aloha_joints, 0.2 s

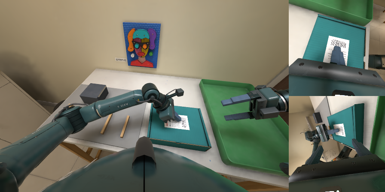R joints 53 100 -68 112 -30 63 -2, 341 -317 182, 13 83 -54, -7 -54 -84, 93. L joints 55 9 -72 96 -109 63 -23, 371 -162 78, -9 -67 -74, -99 13 0, 0. Torso joints 372. Base. Head 0 46. Camera 110 0 501, 70 0 -72, 0 -100 0
[0.962, 0.163, -1.255, 1.675, -1.899, 1.107, -0.395, 0.00, 0.931, 1.738, -1.181, 1.952, -0.515, 1.106, -0.033, 0.85, 0.372, 0.000, 0.000, 0.000, -0.001, 0.799]

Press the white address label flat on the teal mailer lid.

[0.976, 0.098, -1.266, 1.629, -1.918, 1.105, -0.371, 0.00, 0.931, 1.737, -1.180, 1.952, -0.516, 1.107, -0.033, 0.85, 0.372, 0.000, 0.000, 0.000, -0.001, 0.798]
